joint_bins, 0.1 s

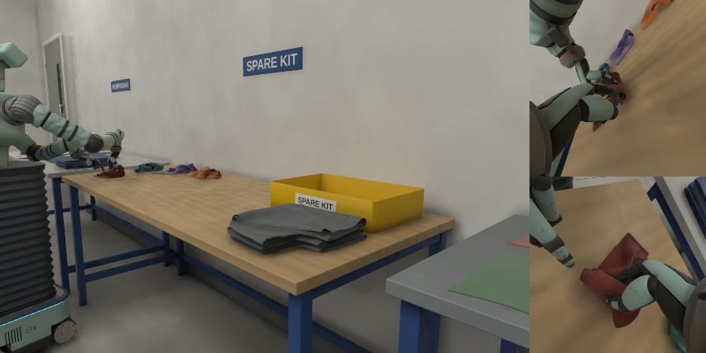R joints 55 29 -40 76 95 -111 -11, 523 -143 35, 0 -44 -90, 2 90 -44, 11, tips 13 28 104, 18 51 104, 3 52 104. L joints 48 -9 -66 88 30 -127 123, 392 -148 47, 19 1 -98, -98 -4 -19, 0, tips 28 -65 79, 25 -92 102, 5 -33 53. Torso joints 254. Base. Camera -671 -2087 349, 79 59 -16, 60 -80 0

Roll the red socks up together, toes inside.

133 126 121 126 127 121 136 1 128 128 128 128 128 128 128 128 128 130 127 127 126 131 125 132 0 128 128 128 128 128 128 128 128 128 128 128 128 128
